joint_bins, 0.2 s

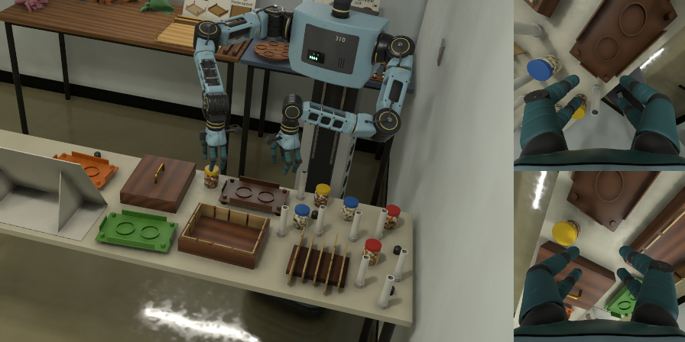R joints 85 39 -106 80 89 -71 -4, 534 -214 158, 0 0 -100, 69 72 0, 53, tips 19 -35 131, 19 35 131, -19 35 131, -19 -35 131. L joints 50 13 -68 93 -129 101 -57, 423 0 161, 1 0 -100, -58 -82 0, 54, tips 19 35 131, 19 -35 131, -19 -35 131, -19 35 131. Torso joints 799. Base. Camera 1980 540 1247, -76 -31 -56, -43 90 9

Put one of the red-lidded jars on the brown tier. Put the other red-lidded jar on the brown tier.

128 128 128 127 128 128 128 122 128 128 128 128 128 128 128 128 128 128 128 128 128 128 128 127 128 128 128 124 128 128 128 128 128 128 128 128 128 128 128 128 128 129 127 130
